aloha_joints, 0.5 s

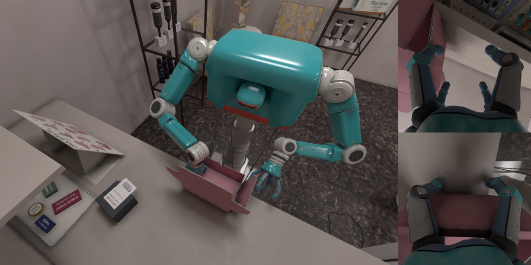R joints 44 25 -58 94 47 -99 -69, 403 -128 869, 1 -11 -99, -70 71 -8, 95, tips 0 -54 123, 54 0 123, 0 55 123, -55 0 123. L joints 5 40 -54 134 -20 -72 44, 358 180 927, 81 -12 -58, -50 38 -78, 96, tips 0 55 124, 55 0 123, 0 -55 123, -55 0 123. Torso joints 555. Base. Camera 745 63 1696, -56 -27 -79, -44 90 1
[0.080, 0.700, -0.944, 2.346, -0.357, -1.260, 0.771, 0.76, 0.000, 0.055, 0.124, 0.055, 0.000, 0.123, 0.000, -0.055, 0.123, -0.055, 0.000, 0.123, 0.770, 0.432, -1.010, 1.644, 0.819, -1.736, -1.205, 0.76, 0.000, -0.054, 0.123, 0.054, 0.000, 0.123, 0.000, 0.055, 0.123, -0.055, 0.000, 0.123, 0.555, 0.000, 0.000, 0.000]

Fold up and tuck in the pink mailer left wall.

[0.567, 0.610, -1.129, 2.303, 0.012, -1.706, 0.116, 0.76, 0.000, 0.055, 0.124, 0.056, 0.000, 0.124, 0.000, -0.055, 0.123, -0.055, 0.000, 0.123, 0.765, 0.413, -1.051, 1.621, 0.766, -1.728, -1.176, 0.84, 0.000, -0.055, 0.123, 0.054, 0.000, 0.124, 0.000, 0.065, 0.123, -0.055, 0.000, 0.124, 0.554, 0.000, 0.000, 0.000]
